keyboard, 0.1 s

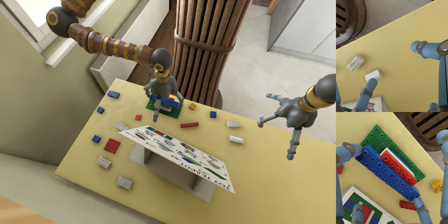R -23 720 440, 0 100 -1, 93 -1 -36, 152, tips 0 -87 179, 116 0 177, 0 85 179, -123 0 175. L 482 666 275, 0 100 0, 100 0 0, 106, tips 0 62 179, 146 0 158, 0 -63 179, -146 0 157. Base. Camera 1493, 0 89 46, 100 0 0

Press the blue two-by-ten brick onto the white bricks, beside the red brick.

R> a1 w1 x15 L> x1
